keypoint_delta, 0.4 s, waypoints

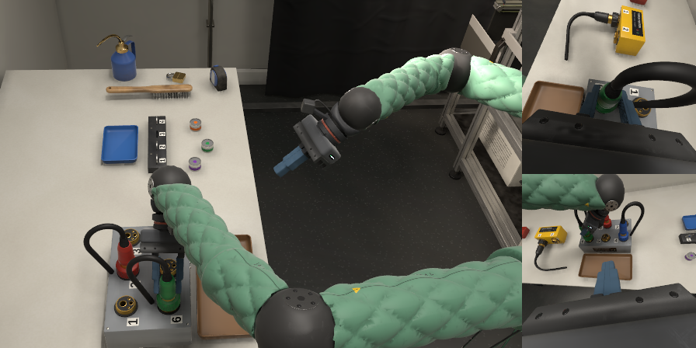R 108 873 886, -72 64 -26, -34 0 94, 0. L -115 1036 688, 3 70 -72, -100 0 -4, 34. Camera 1183, 5 71 70, 100 -8 0

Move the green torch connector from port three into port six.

R502500500499498499499498499 L504500498467499502517501497
